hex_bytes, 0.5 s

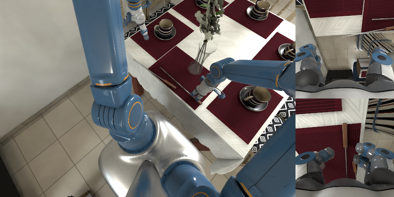R 286 652 289, 0 100 0, -80 0 -60, 41, tips 0 -33 108, 15 31 109, -15 31 109. L -57 514 588, 0 100 0, 68 0 -73, 115, tips 0 72 116, 15 -71 117, -15 -71 117. Camera 755, 0 93 36, 100 0 0

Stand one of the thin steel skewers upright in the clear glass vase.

7EE80C93B7F58076D8A4F800800800800800800800800800800800800800800800000800800800800800800800800800
